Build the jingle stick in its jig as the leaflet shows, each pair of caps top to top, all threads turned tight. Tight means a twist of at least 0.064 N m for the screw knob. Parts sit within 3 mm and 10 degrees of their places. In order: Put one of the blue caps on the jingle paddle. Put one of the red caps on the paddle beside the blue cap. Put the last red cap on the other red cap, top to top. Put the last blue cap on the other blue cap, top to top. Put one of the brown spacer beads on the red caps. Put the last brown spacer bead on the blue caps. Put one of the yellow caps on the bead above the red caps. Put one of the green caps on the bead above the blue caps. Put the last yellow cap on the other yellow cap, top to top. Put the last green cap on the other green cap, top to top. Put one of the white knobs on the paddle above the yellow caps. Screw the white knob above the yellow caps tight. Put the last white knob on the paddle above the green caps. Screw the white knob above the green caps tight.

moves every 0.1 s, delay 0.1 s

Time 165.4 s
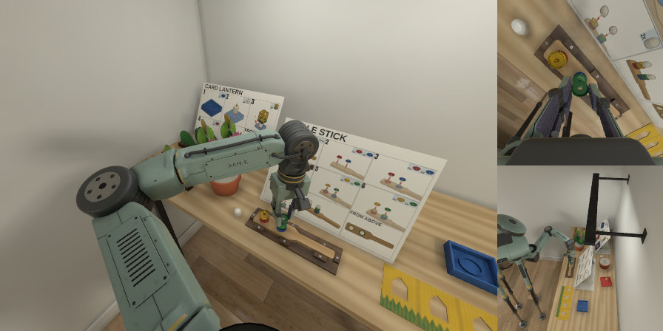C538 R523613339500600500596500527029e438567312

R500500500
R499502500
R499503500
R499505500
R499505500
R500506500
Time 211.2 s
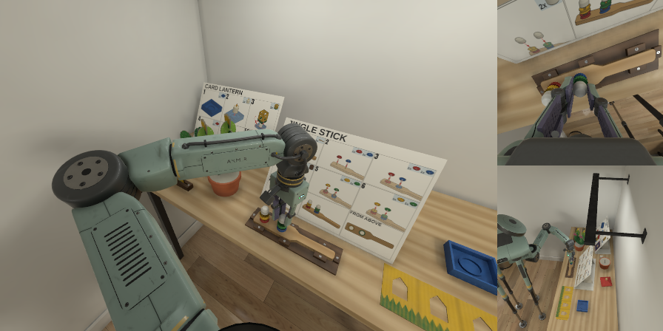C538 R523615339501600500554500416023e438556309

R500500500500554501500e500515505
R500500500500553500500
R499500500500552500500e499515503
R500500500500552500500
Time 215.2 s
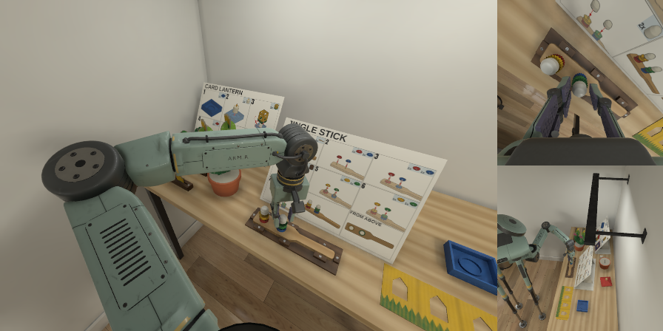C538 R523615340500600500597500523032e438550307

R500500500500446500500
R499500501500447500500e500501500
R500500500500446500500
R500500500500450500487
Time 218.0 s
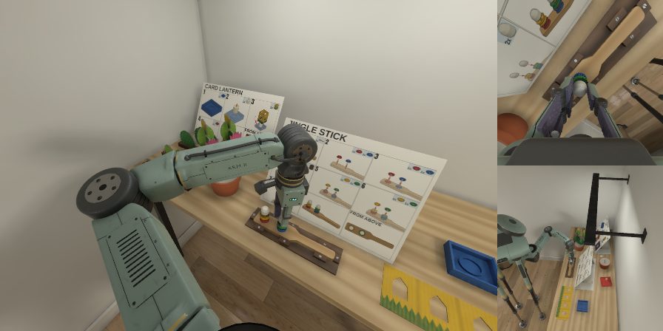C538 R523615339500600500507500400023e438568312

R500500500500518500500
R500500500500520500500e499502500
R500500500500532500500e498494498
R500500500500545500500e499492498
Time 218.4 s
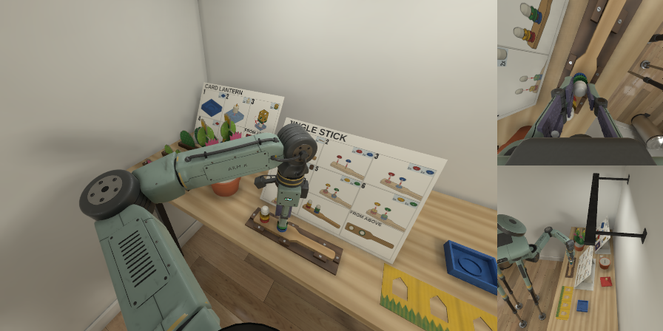C538 R523615339500600500480500402023e438569313

R500500500500552500500e500500500
R500500500500554500500
R500500500500554500500e499497499
R500500500500554500500e498494498
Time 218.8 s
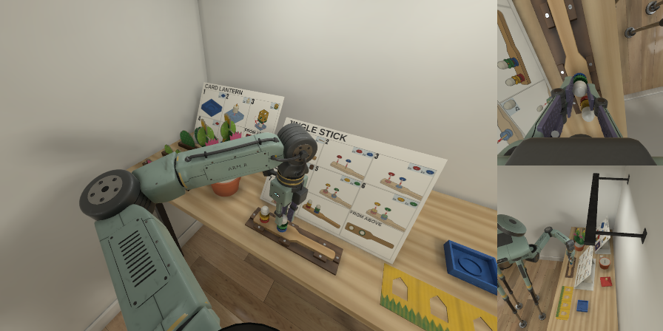C538 R523615339500600500419500442023e438569313

R500500500500552500500e499502500
R500500500500551500500e500510502
R500500500500540500500e498500499
R500500500500527500500e498490497
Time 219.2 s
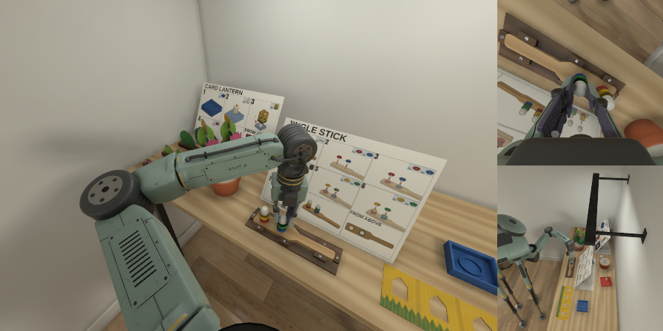C538 R523615339500600500401500511023e438569313

R500500500500519500500e498490497
R499500500500518500500
R499500500500518500500
R500500500500519500500
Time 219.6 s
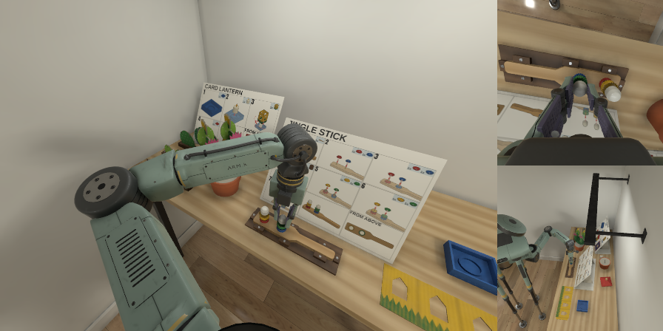C538 R523615340500600500409500540023e438567312

R500500500500531500500e501508502
R500500500499541500510
R500500500499531500509e501507502
R500500500500509500500
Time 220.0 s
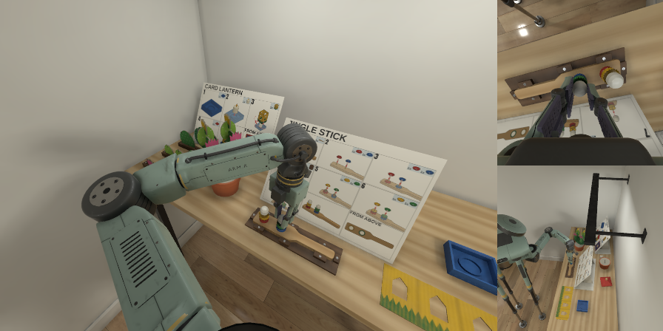C538 R523615340500600500439500579027e438571313

R500500500500480500500
R500500499500459500500e498490497
R500500500500449500500
R500500500500446500500e497483495
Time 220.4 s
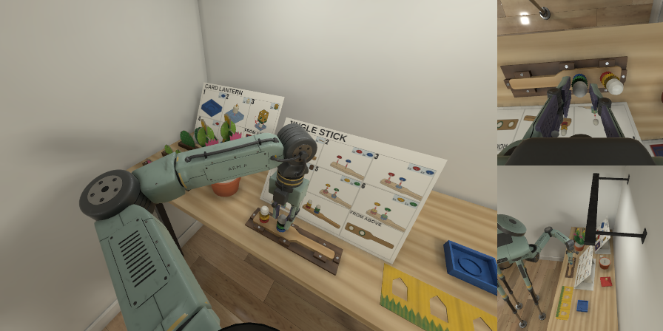C538 R523615339500600500414500551032e438569313

R500500500500446500500
R500500500500447500500e499485496
R500500499500447499500
R500500499500448500500e499484495
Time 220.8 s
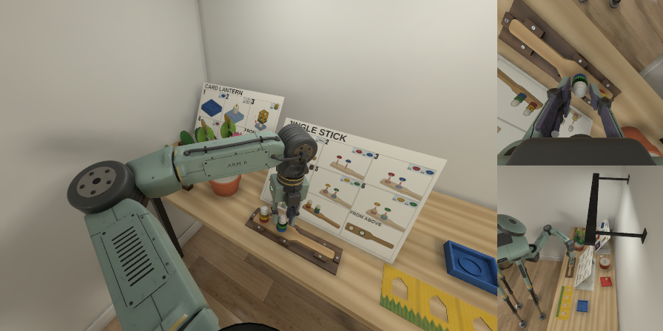C538 R523615339500600500403500476032e438563311

R500500500500447500500
R500499500500446500500e502481495
R500500500500447500500
R500500500500447500500e502481494
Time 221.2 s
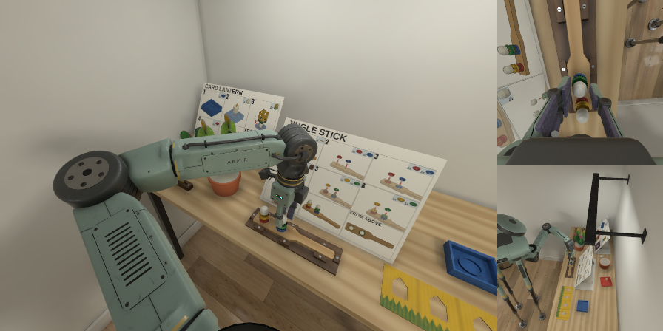C538 R523615339500600500447500415032e438556309

R501500500500447499500
R500499500500447500500e500496499
R500500500500447500500
R501500500500447500500
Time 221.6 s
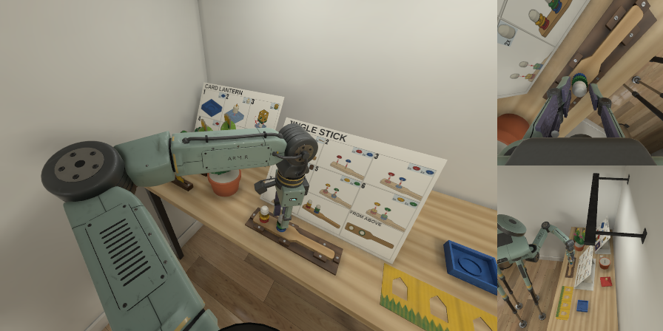C538 R523615339500600500522500402032e438551307

R500500500500448500500e499502500
R500500500500448499500
R500500501500447499500e499503500
R500500500500447500500e501501501
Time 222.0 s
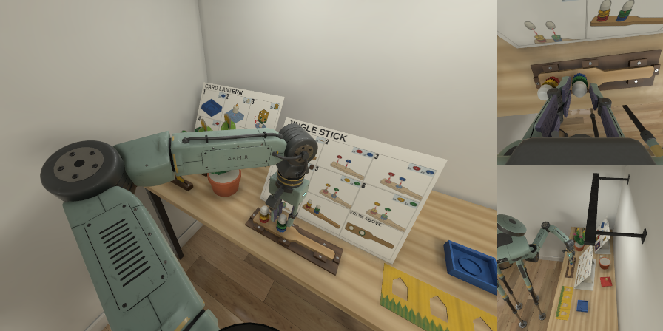C538 R523615339500600500588500453032e438550307

R501500500499447500500
R500500500499447500500e500501501
R500500500500447500500
R500500500500446500500e500503501
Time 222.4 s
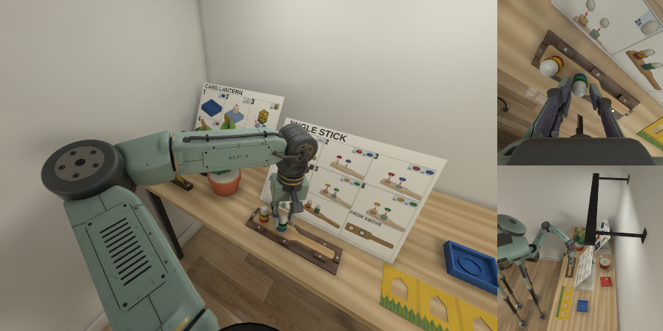C538 R523615339500600499598500519032e439550307

R500500500500447500500e499502500
R500500501500448500500
R499500501500447500500e500501500
R499500500500450500487
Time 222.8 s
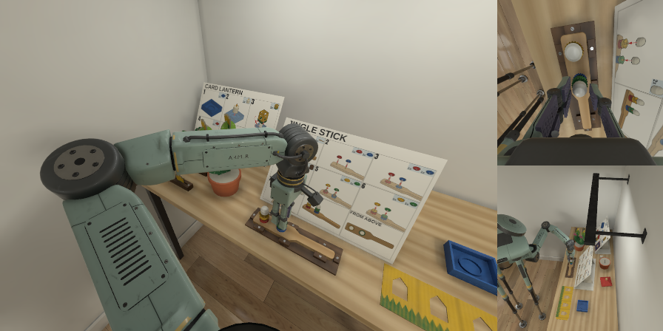C538 R523615340500600500549500587032e439550307

R500500500500469500500e499501500
R500500500500488500500
hold
R500500500500500500493
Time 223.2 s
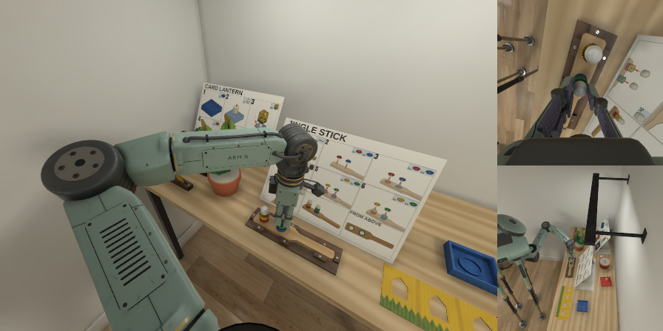C538 R523615340500600500523500597024e438550307

hold
hold
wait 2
R500500500500522500500
R500500500500543500500
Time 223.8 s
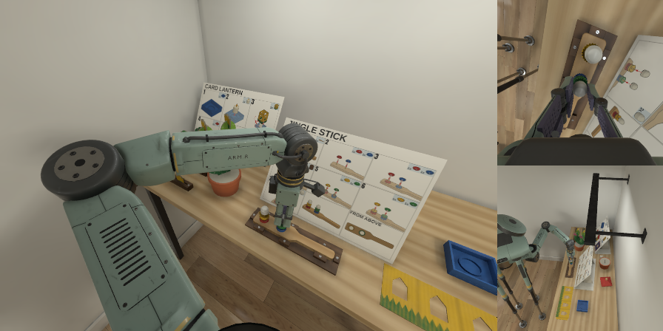C538 R523615340500600500523500597023e438550307

R500500500500553500500e498517505
R500500500500553500500
R501500500500553500500
R501500500500553500500e500515505
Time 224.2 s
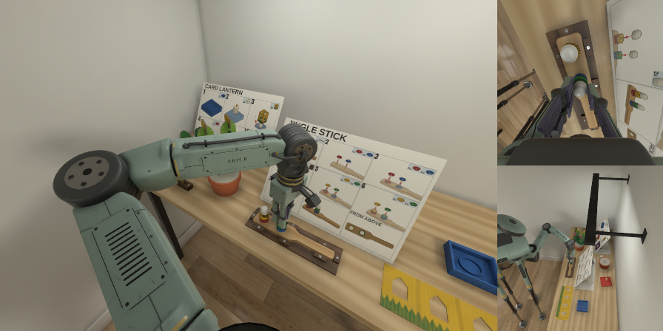C538 R523615340500600500579500561023e438557309

R500500500500553500500
R500500499500553500500
R500500499500554500500e500513503
R500500499500553500500
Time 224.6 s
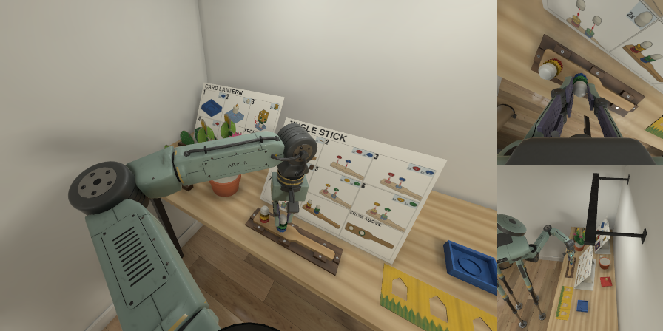C538 R523615339500600500599500488023e438564311

R500500500500553500500
R500500500500553500500e500509502
R500500500500553500500e499492498
R499500500500552500500
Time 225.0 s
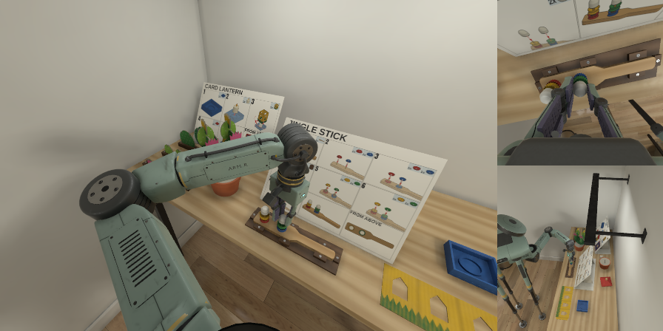C538 R523615339500600500554500416023e438567312

R499500500500552500500e500507501
R500500500500553500500e500500500
R500500500500553500500e499492498
R499500500500553500500
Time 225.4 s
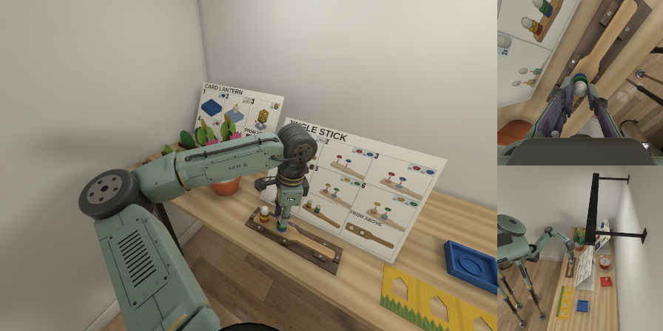C538 R523615339500600500490500400023e438568312

R499500500500552500500e499509501
R500500500500554500500e499497499
R500500500500554500500e499492498
R500500500500553500500
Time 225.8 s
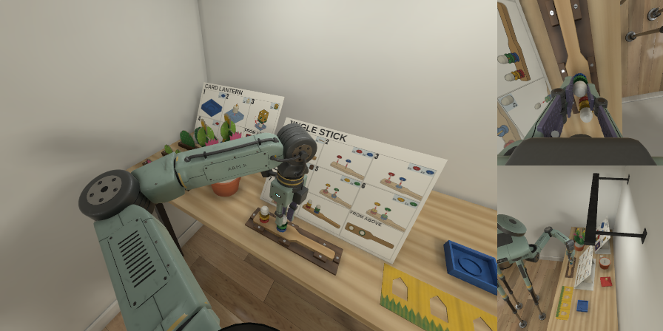C538 R523615339500600500423500436023e438568312

R500500500500553500500e500505501
R500500500500553500500e500495499
R500500500500553500500e499497499
R500500500500553500500
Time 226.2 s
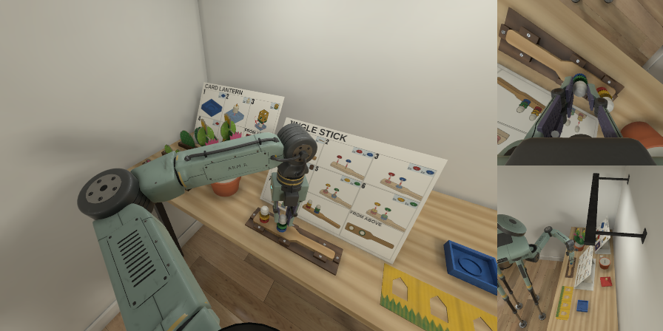C538 R523615339500600500400500508023e438567312

R500500500500553500500e502511503
R500500500500550500510
R500500500500531500509
R500500500500508500500
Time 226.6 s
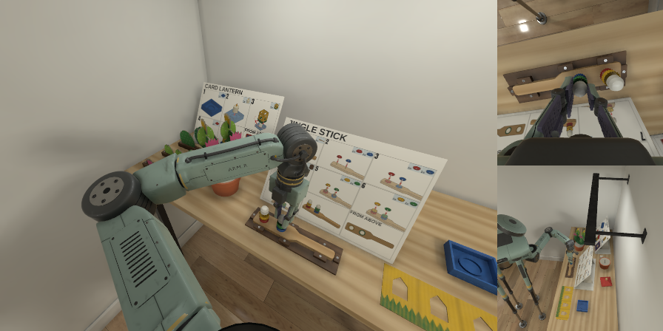C538 R523615340500600500437500578025e438572313

R500500500500480500500e498493498
R500500500500458500500
R500500500500447500500e499486497
R500500500500445500500
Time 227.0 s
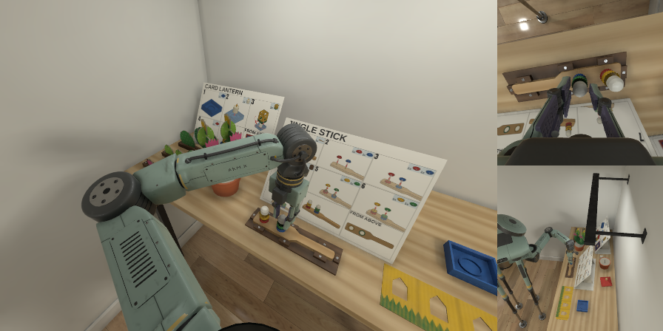C538 R523615340500600500419500559032e438570313

R499499500500445500500e499485496
R500500500500446500500e497484495
R500500499500446500500
R500500499500446500500e499483495
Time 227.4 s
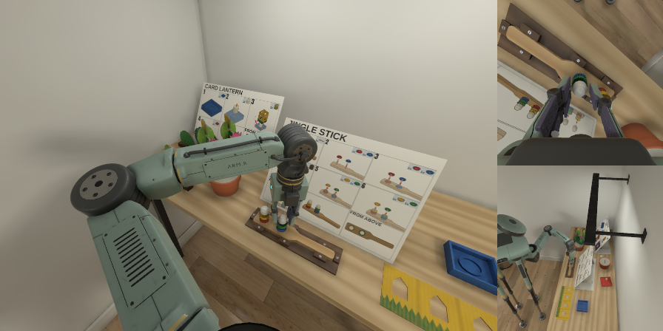C538 R523615340500600500401500483032e438564311

R500500500500446500500
R500499500500445499500e501484495
R501500500500446499500e500482494
R500500500500445500500
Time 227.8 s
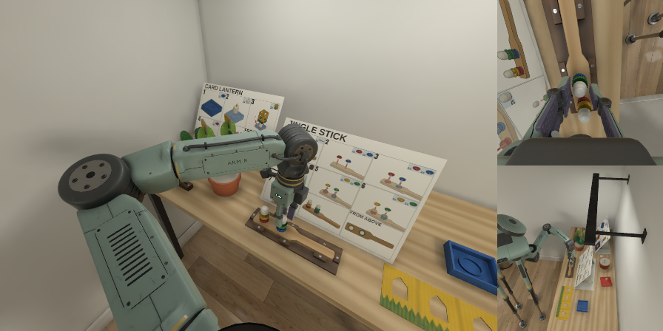C538 R523615339500600500442500419032e438557309

R500500500500445500500e503481495
R500500500500446500500
R500500500500446500500e500498499
R500500500500446499500
